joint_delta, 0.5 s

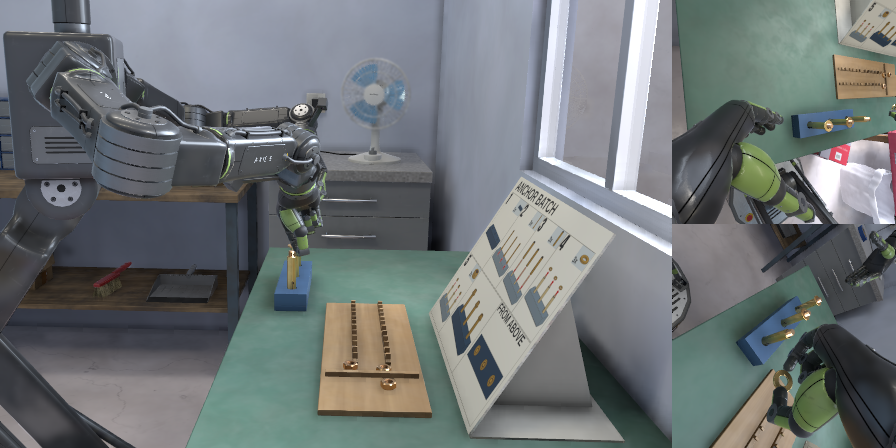R joints 51 69 -62 117 93 -55 -57, 400 -221 127, 24 -4 -97, -1 100 -5, 11, tips 18 28 107, 18 64 108, 6 44 64, -10 42 58, -22 41 52. L joints 55 47 -50 77 110 -86 38, 467 182 189, -65 -67 -36, -68 31 66, 96, tips 15 12 123, 21 -106 124, 4 -106 125, -13 -107 122, -28 -104 102. Torso joints 439. Base. Camera 186 -1312 441, 24 94 -23, 97 -24 2

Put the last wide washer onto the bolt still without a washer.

R548318483400546378575489t500504498i501494498m500500500r500499500l500500500 L499502501504500501502500t500500500i500500500m500500500
